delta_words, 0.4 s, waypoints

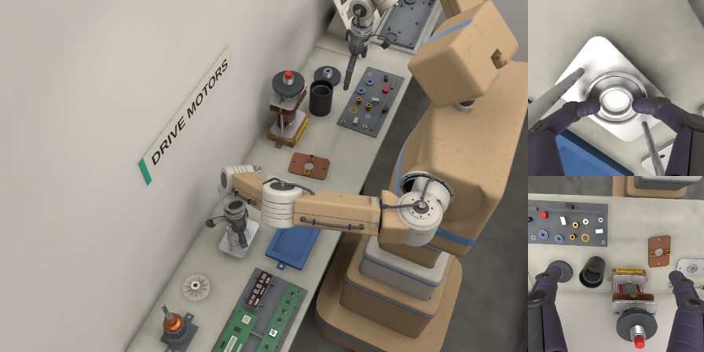R 234 1072 1098, 0 100 0, -45 0 -89, 126, tips 0 -74 146, 0 74 147. L -128 1367 701, 0 100 0, -37 0 93, 34, tips 0 26 131, 0 -25 131. Base. Camera 1388, -3 83 56, 100 4 0

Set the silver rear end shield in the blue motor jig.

R right 0 L up 7 close 15t500487493i500520490 B500500500
